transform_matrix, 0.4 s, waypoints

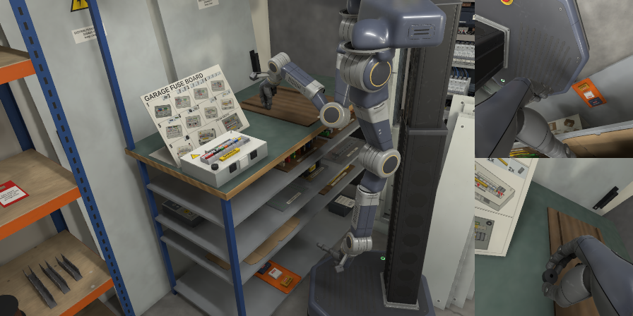R 437 -340 953, 0 0 -100, 53 -85 0, 19, tips 16 28 124, 23 63 126, 6 62 125, -10 42 60, -22 41 54. L 171 92 513, 72 -58 -38, 49 6 87, 96, tips 15 12 123, 21 -106 124, 4 -106 125, -13 -107 122, -28 -104 102. Base. Camera 162 1231 1616, 23 -84 -50, -97 -21 -10
right matrix: 0.849 0.528 -0.002 0.437 0.528 -0.849 0.001 -0.340 -0.001 -0.002 -1.000 0.953; gripper: 0.019; thumb: 0.016 0.028 0.124; index: 0.023 0.063 0.126; middle: 0.006 0.062 0.125; ring: -0.010 0.042 0.060; little: -0.022 0.041 0.054
left matrix: 0.480 0.494 0.725 0.171 0.815 0.056 -0.577 0.092 -0.326 0.868 -0.376 0.513; gripper: 0.096; thumb: 0.015 0.012 0.123; index: 0.021 -0.106 0.124; middle: 0.004 -0.106 0.125; ring: -0.013 -0.107 0.122; little: -0.028 -0.104 0.102
base: 0.000 0.000 0.000

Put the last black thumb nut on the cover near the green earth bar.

right matrix: 0.678 0.735 -0.005 0.479 0.735 -0.678 -0.001 -0.264 -0.004 -0.003 -1.000 0.962; gripper: 0.004; thumb: 0.016 0.034 0.123; index: 0.023 0.059 0.125; middle: 0.006 0.060 0.124; ring: -0.010 0.042 0.059; little: -0.021 0.041 0.054
left matrix: 0.480 0.494 0.725 0.171 0.815 0.056 -0.577 0.092 -0.326 0.867 -0.376 0.513
